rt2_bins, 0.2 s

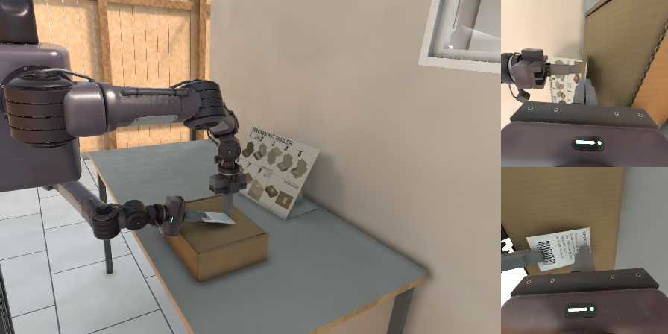R 557 19 931, 0 0 -100, 100 0 0, 0. L 467 19 927, 97 0 -25, -25 0 -97, 0. Base. Camera 47 -879 1461, 52 78 -34, 85 -53 6

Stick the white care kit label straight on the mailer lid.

0 128 128 124 128 128 128 255 127 128 125 128 128 128 255 128 128 128
